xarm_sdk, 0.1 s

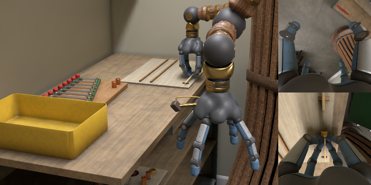R -35 -560 30, -1 0 -100, 6 100 0, 16, tips 0 -17 179, 18 1 181, 1 18 180, -16 0 180. L 476 329 105, 0 0 -100, 44 -90 0, 195, tips 0 110 179, 110 0 179, 0 -110 179, -110 0 179. Base. Camera 1157 1236 653, -43 -85 -32, -89 46 -2
right.set_servo_cartesian([-35.1, -560.1, 30.3, 180.0, -0.4, 176.5])
right.set_gripper_position(68)
right.move_thumb(0.0, -16.8, 179.0)
right.move_index(18.4, 0.7, 181.2)
right.move_middle(0.9, 18.5, 179.8)
right.move_ring(-15.7, -0.4, 180.0)
left.set_servo_cartesian([476.0, 328.8, 104.8, 179.9, 0.3, 26.2])
left.set_gripper_position(850)
left.move_thumb(0.0, 109.7, 178.8)
left.move_index(109.8, 0.0, 178.8)
left.move_middle(0.0, -109.8, 178.8)
left.move_ring(-109.8, 0.0, 178.8)
base.move(0.0, 0.0, 0.0)

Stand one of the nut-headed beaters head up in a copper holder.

right.set_servo_cartesian([-31.5, -559.5, 26.1, 179.8, 0.3, 176.5])
right.set_gripper_position(0)
right.move_thumb(0.0, -5.8, 175.0)
right.move_index(5.4, -0.3, 173.2)
right.move_middle(-0.1, 5.5, 172.8)
right.move_ring(-5.7, 0.6, 173.0)
left.set_servo_cartesian([476.2, 328.4, 105.0, 180.0, 0.3, 26.2])
base.move(0.1, -0.1, 0.0)
